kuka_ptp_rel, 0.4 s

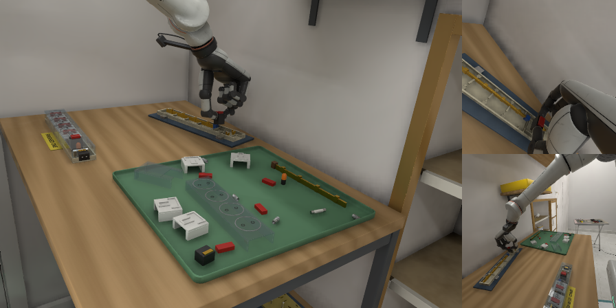R joints -9 26 94 -16 31 -13, 732 93 45, -4 -19 -98, 96 28 -10, 9, tips 24 46 154, 25 87 156, 9 64 88, -14 60 80, -31 59 73. Torso joints 404. Camera 207 -762 365, 51 77 -38, 85 -53 8

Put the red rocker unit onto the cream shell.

PTP_REL {A1 0.13, A2 0.08, A3 0.02, A4 0.17, A5 -0.13, A6 -0.19}
GRIP(0.0)
